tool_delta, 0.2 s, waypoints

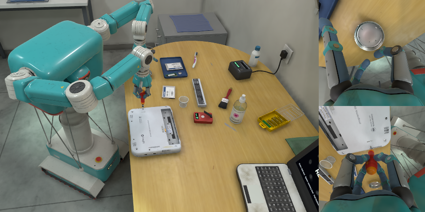R -56 794 896, -2 100 3, -67 -4 75, 17, tips 0 -16 122, 14 0 122, 0 14 122, -16 0 122. L -83 837 1212, 0 100 0, 16 0 -99, 17, tips 0 15 111, 93 0 111, 0 -15 112, -96 0 108. Base. Camera 1674, 2 69 72, 100 -3 0

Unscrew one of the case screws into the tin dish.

R499500500500499559485t500530477i461507464m505460462r539508466 L500500500500500500499i503500497m500500500r500500500 B500500500
